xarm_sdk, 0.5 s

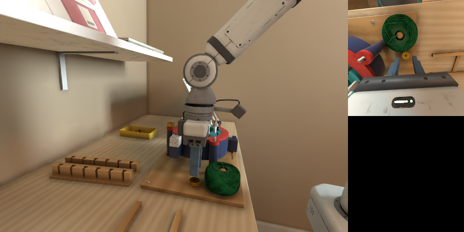R 459 78 844, -1 0 -100, -13 99 0, 35. Base. Camera 362 482 1060, 36 -91 -22, -93 -37 3
arm.set_servo_cartesian([459.0, 78.0, 844.5, -180.0, -0.3, -172.7])
arm.set_gripper_position(270)
base.move(0.0, 0.0, 0.0)

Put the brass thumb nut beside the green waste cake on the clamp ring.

arm.set_servo_cartesian([459.1, 78.2, 837.1, -180.0, -0.2, -172.9])
